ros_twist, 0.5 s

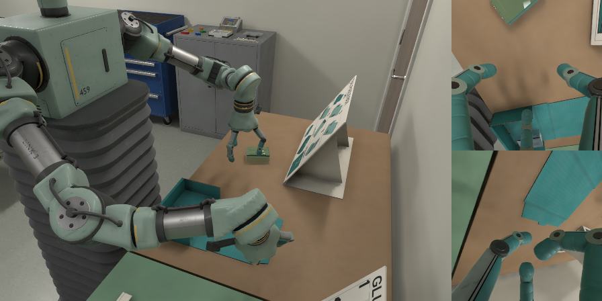R 610 -131 95, 0 50 -87, 0 87 50, 10, tips 0 0 146, 17 9 108, -17 10 109. L 436 239 105, 0 0 -100, 97 25 0, 95, tips 0 55 147, 48 -28 146, -48 -27 146. Base. Camera 725 -655 688, -31 79 -53, 93 36 1

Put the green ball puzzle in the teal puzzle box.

right_twist: {linear: {x: 0.000, y: 0.001, z: 0.000}, angular: {x: 0.00, y: 0.00, z: 0.00}}
right_gripper: {position: 0.010}
right_thumb: {thumb_x: 0.000, thumb_y: 0.000, thumb_z: 0.000}
right_index: {index_x: 0.000, index_y: 0.000, index_z: 0.000}
right_middle: {middle_x: 0.000, middle_y: 0.000, middle_z: 0.000}
left_twist: {linear: {x: 0.041, y: 0.209, z: -0.009}, angular: {x: 0.01, y: 0.00, z: 0.14}}
left_gripper: {position: 0.095}
left_thumb: {thumb_x: 0.000, thumb_y: 0.000, thumb_z: 0.000}
left_index: {index_x: 0.000, index_y: 0.000, index_z: 0.000}
left_middle: {middle_x: 0.000, middle_y: 0.000, middle_z: 0.000}
cmd_vel: {linear: {x: 0.000, y: 0.000}, angular: {z: 0.000}}
